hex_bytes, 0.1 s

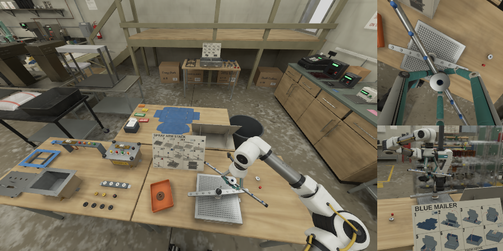R 238 732 297, 1 100 0, 99 -1 -15, 22, tips 0 -17 199, 16 9 199, -15 8 200. Base. Camera 982, 0 69 73, 100 1 0

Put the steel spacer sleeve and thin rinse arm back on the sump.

7F979D8668037FE7CDF59800800800800800800800800800800800800
